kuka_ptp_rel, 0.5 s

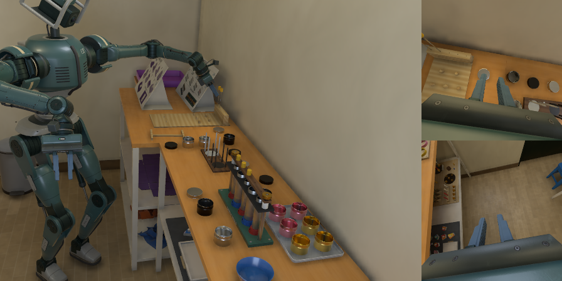R joints 107 60 -113 82 -114 69 -110, 591 -488 229, 42 -40 -82, -67 -74 1, 25. L joints 90 73 -88 86 60 -73 59, 545 552 230, 42 39 -82, 67 -75 -1, 24. Torso joints 435. Base. Camera 1390 -1167 830, -40 82 -41, 87 48 9

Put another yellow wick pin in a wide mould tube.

R: PTP_REL {A1 -0.12, A2 -0.10, A3 -0.01, A4 -0.26, A5 0.09, A6 -0.14, A7 -0.12}
L: PTP_REL {A1 0.00, A2 -0.15, A3 -0.01, A4 -0.10, A5 -0.03, A6 -0.06, A7 0.03}
SET_base({forward -34.4, left 34.4, turn_left 0.97})
